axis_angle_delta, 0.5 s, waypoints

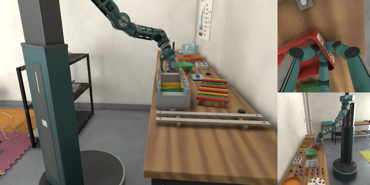R 510 -269 29, 5 -4 -100, 25 97 -3, 4, tips 0 -9 153, 11 6 154, -9 5 153. Base. Camera -569 -964 355, 71 62 -33, 65 -76 -1

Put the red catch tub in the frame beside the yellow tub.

position: 0.0 0.0 1.6; gripper: 0.0; thumb: 0.0 1.5 -0.8; index: -1.9 -1.1 -1.3; middle: 1.7 -0.9 -1.2
base: 0.0 0.0 0.0
